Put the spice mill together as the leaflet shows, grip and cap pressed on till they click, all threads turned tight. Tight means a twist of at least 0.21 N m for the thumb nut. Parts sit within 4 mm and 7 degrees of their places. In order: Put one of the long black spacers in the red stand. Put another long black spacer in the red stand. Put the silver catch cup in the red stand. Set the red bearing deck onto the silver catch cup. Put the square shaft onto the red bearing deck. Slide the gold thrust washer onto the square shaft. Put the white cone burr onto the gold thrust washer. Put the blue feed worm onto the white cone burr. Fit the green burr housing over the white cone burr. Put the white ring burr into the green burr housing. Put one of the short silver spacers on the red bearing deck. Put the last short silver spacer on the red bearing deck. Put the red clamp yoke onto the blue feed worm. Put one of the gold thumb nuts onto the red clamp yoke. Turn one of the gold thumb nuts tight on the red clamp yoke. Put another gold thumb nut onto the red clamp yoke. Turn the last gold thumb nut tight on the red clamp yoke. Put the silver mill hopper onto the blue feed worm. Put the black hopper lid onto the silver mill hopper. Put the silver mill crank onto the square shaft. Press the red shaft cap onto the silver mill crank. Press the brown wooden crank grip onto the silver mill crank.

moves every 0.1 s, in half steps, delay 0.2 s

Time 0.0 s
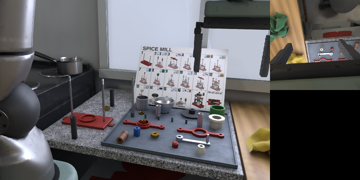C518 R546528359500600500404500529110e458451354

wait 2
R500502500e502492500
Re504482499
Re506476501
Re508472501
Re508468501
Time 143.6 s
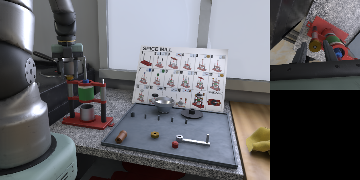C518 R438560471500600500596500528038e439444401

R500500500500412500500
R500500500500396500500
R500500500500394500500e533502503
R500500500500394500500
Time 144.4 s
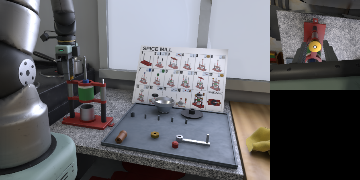C518 R438560471500600500500500600038e447444401

R500500500500392500500
R500500500500394500500e537508502
R500500500500394500500
R500500500500394500500
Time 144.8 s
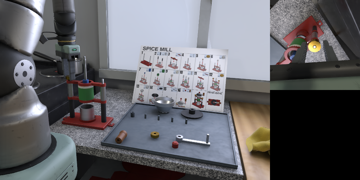C518 R438561471500600501426500568038e453445402

R500500500500394500500
R500500500500394500500
R500500500500394500500
R500500500500394500500e541516504
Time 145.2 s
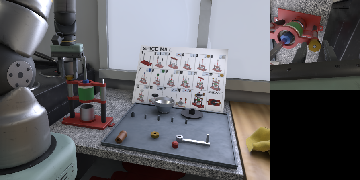C518 R438561471500600500400500493038e461447402

R500500500500394500500
R502500500500394500500
R500500500502394500500
R500500500502394500500e543524505
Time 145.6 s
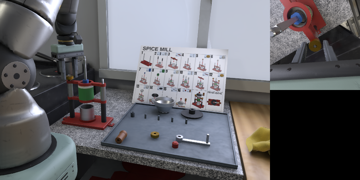C518 R438561471500600500438500422038e469450403

R500500500500394500500
R500500500500394500500
R500500500500394500500
R500502500500394500500
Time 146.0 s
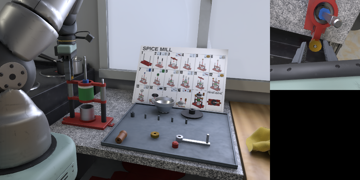C518 R438560471500600500515500401038e478455404

R500502500502394500500e544536507
R500500500502394500500
R500500500500404500500
R500500500500444500500
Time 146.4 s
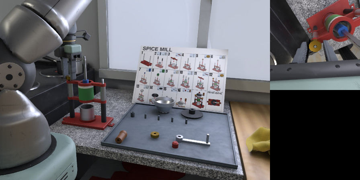C518 R438561471500600500583500444038e487462406

R500500500500482500500
hold
hold
R500500500500502500462
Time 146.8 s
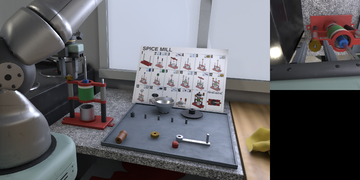C518 R438561471500600500597500477038e492467407

hold
hold
hold
R500500500500510500500
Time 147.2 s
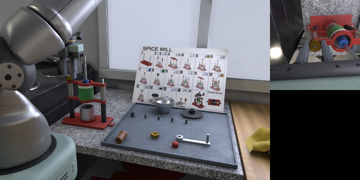C518 R438561471500600500597500476028e492467407

R500500500500550500500
R500500500500588500500
R498500500500604500500e467470493
R498500500500606500500
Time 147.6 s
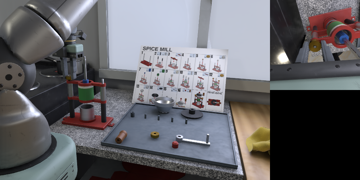C518 R438561471500600500587500451028e490465406

R498500500500606500500
R498500500500606500500
R498502500500606500500
R498502500498608500500
